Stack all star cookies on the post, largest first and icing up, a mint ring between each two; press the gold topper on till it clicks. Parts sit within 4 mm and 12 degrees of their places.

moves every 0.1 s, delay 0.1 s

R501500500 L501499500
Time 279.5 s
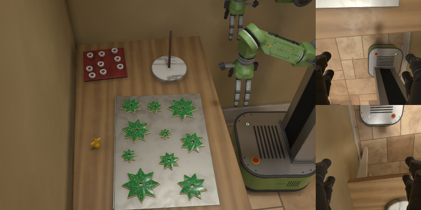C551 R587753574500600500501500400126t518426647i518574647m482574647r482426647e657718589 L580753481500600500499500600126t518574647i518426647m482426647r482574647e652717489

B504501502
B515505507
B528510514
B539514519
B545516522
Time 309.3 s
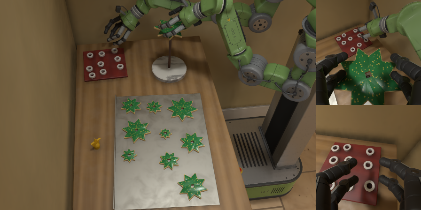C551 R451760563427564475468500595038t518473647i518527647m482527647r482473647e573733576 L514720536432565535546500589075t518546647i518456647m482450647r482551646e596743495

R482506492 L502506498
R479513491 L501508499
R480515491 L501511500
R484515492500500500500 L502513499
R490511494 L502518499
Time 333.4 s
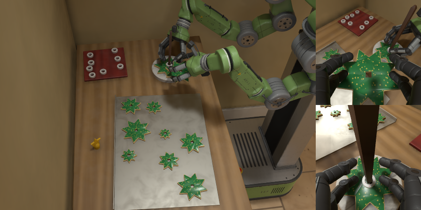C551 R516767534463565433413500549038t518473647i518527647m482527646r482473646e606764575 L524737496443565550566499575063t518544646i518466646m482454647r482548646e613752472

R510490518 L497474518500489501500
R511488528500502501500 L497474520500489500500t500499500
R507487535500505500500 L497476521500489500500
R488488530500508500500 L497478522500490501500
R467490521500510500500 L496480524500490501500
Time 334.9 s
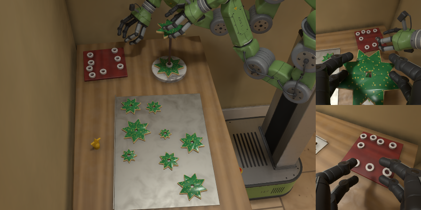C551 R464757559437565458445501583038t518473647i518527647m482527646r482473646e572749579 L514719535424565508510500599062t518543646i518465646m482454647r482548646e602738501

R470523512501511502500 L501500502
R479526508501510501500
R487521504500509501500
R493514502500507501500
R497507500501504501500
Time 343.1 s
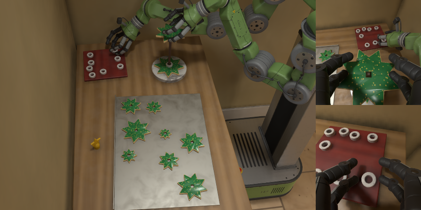C551 R452776563429565471462500592034t518475647i518525647m482526646r482474646e571754577 L514727535424564506508500600062t518543646i518465646m482454647r482548646e603743500

Rt500502500i500497500m500498500r500502500 L502531499
R501500500t500504498i500494497m500494498r500506498 L501538500
Ri500495498 L501541500
Rt500505499i500494498m500493498r500508498 L501542499
L501542499
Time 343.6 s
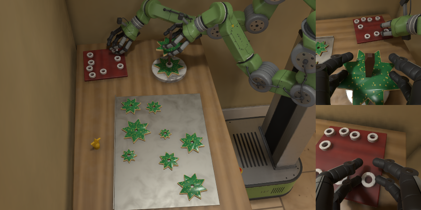C551 R452776563429565471462500592013t518485645i518514645m482520646r482480646e571754577 L514749535424565506508500600062t518543646i518465646m482454647r482548646e611755494

Ri500498500r500507499 L501540500
L501535500
L501529499
L501519499
L501511500m500510500
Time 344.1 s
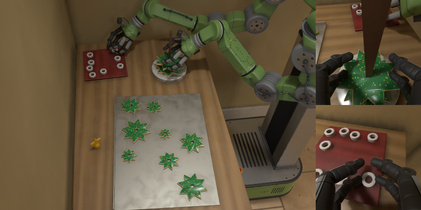C551 R452776563429565471462500592009t518486645i518512645m482520646r482480646e571754577 L514767535424565506508500600062t518543646i518465646m482454647r482548646e616763490

L501504500t500503500i500495500m500506500r500494500
Lt500508501i500487501m500498501r500501501
Lt500511500i500481500m500493500r500506500
Lm500492500r500506501
Lr500505500
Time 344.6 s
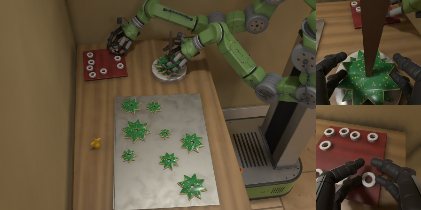C551 R452776563429565471462500592009t518486645i518512645m482520646r482480646e571754577 L514768535424564506508500600086t518552647i518451647m482449647r482552647e617763490

Lr500502500
Lm500499500
hold
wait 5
R501497499
R501493499 L501498499
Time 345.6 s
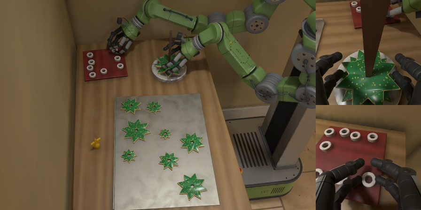C551 R452776563429565471462500592009t518486645i518512645m482520646r482480646e571754577 L514768535424565506508500600093t518555647i518446646m482445647r482555647e617763490

R501485499500499500500r500506498 L501493499
R502479499t500499500i500501500m500494499r500505498 L501487499
R506474498500497500500i500501500r500506498 L501483500
R510472495500495500500i500500499 L503483500
R514472493500494500500i500499500 L510483499
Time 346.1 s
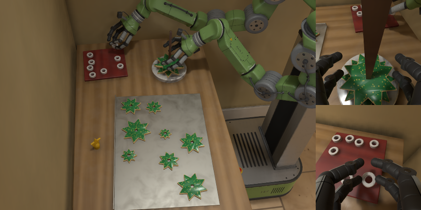C551 R453766563431565468459500591011t518486645i518512645m482520646r482480646e570751578 L514762536424564506508500600093t518555647i518446646m482445647r482555647e615761491

R518474492500494500500t500501500 L517480498
R521475490500494500500 L526475496
R522477489500494500500 L532469495500501500500
R522478489500494500500 L534465490500503500500
R522478489500495500500 L529466482500505500500t500497500i500502500m500502500r500498500e509493492
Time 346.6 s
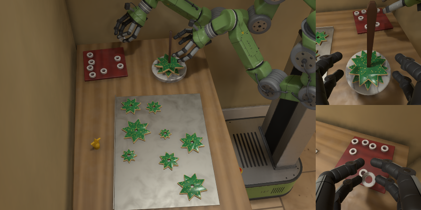C551 R464753558434564461449500586009t518486645i518512645m482520647r482480646e573748578 L527749534424564507510500600093t518555647i518446646m482445647r482555647e619758490

R522479489500495500500 L513475468500505500500i500504500r500497500e505497488
R522480489500494500500 L495486457500505500500t500494500i500508500m500507500r500493500e501499486
R522481489500494499500e504497500 L482497454500505499500t500501500i500501500m500499500r500499500e498500486
R523480489499494499500e504496499 L476503454500505499500t500498500i500505500m500505500r500495500e495501488
R523481490500494499500e505495499 L473507456500505500500t500502500i500497500m500499500r500502500e491503489
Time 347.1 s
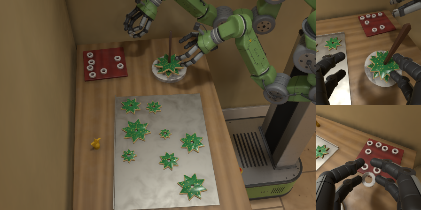C551 R477741551439564454440500580009t518487645i518511645m482520647r482480646e578746577 L525741512426565516521499598084t518551647i518451646m482448647r482550647e620757482

R523480490500494500500e505493499 L471508458500505501500e488503490
R524480489500494500500e505494499 L470510459500505501500t500501500e485502490
R524480489500494500500 L470511460500505501500e481501489
R524481489500494499500 L470512460500505500500
R523481488500494499500 L470513460499505500500
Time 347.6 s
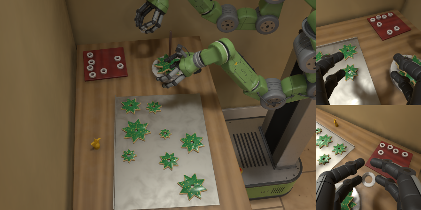C551 R489731546443564449432499574009t518487645i518511645m482520647r482480646e581744576 L510746492427564524530499595087t518552647i518449646m482448647r482552647e614757477

R524482488500494499500 L470513460499504501500
R525482489499494500500e501496499 L471514460500504501500e488499493
R525482489499494500500e499498499 L471515461500505501500
R525483489500494499500e498497498 L471517461500505500500
R526485488500494499500 L472520462500505500500
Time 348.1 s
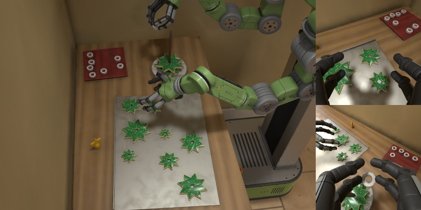C551 R502722540449564443425500566009t518487645i518511645m482520647r482480646e583741575 L493754470430564531540499592087t518552647i518449646m482448647r482552647e602754468

R525489488500494500500 L475524464499505500500
R524494490500494500500 L482526470499504500500
R521500492500495499500 L489527478500504501500
R515503495500497499500 L494521486500503501500
R508503497 L497514492499503500500
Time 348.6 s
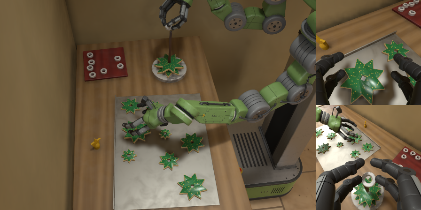C551 R514719534455565438419500559009t518487645i518511645m482520647r482480646e589740574 L482768453433564538549499587088t518552647i518449646m482448647r482552647e591753458

R504501499500499500500 L499507497
hold
Re486509500 Le499506501
hold
hold
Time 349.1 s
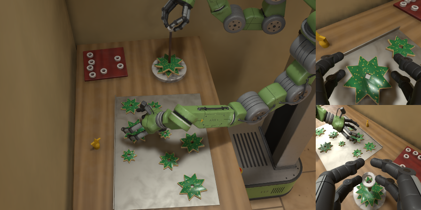C551 R515719533456565438418500558009t518487645i518511645m482520647r482480646e586743573 L481770452434564538550500587088t518552647i518449646m482448647r482552647e590754457

hold
L502499501
hold
hold
R501500501
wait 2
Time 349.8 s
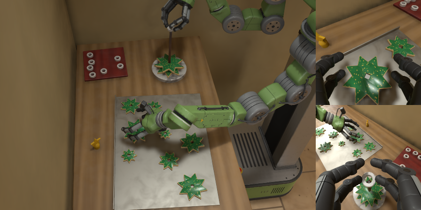C551 R515719533456565438418500558009t518487645i518511645m482520647r482480646e586743573 L481770452434564538550500587088t518552647i518449646m482448647r482552647e590754457

hold
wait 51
R502500502 L500506500
R502502503 L499513501
R502503502 L500515501
R502504501 L501513501
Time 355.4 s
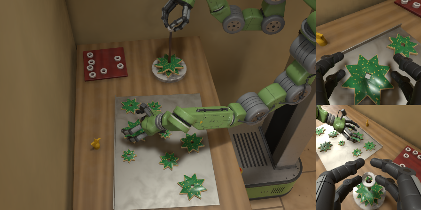C551 R515720534456565438418500558009t518487645i518511645m482520647r482480646e587743574 L481775452434564539550500587088t518552647i518449646m482448647r482552647e591756457

R501506501 L501508500
R501508501 L501504500t500496500i500503500m500502500r500498500
R501510501 L501502500t500490500i500509500m500507500r500492500
R501513500 Lt500488500i500512500m500511500r500488500
R501517500 Li500505500m500511500r500488500
